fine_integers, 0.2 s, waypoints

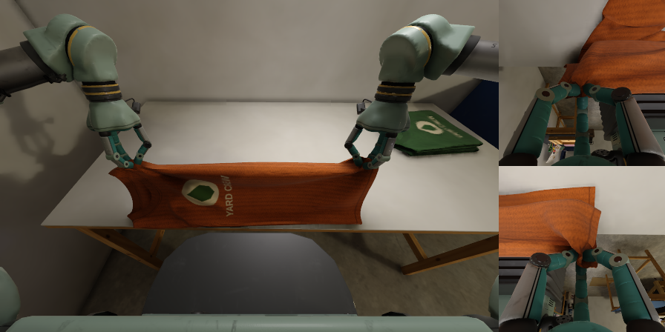R 394 -290 986, -31 0 -95, -48 -86 15, 4, tips 0 -12 144, 8 3 142, -8 3 143. L 396 298 986, -31 0 -95, 47 -87 -15, 3, tips 0 11 144, 8 -5 143, -8 -4 143. Base. Head 0 48. Camera 104 0 1298, 67 0 -75, 0 -100 0
39353,-29040,98588,29249,-7914,-4604,375,0,-1212,14358,839,332,14240,-786,319,14252,39640,29777,98598,-29250,-7779,4582,322,0,1071,14413,793,-482,14312,-804,-365,14296,0,0,0,8,8365

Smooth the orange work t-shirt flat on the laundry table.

40128,-29044,97657,29241,-7919,-4600,652,0,472,13358,-1261,-760,12737,1303,-679,12730,40414,29788,97716,-29245,-7780,4580,854,0,-721,13319,-1300,717,12775,1220,747,12751,9,9,1,-8,8359
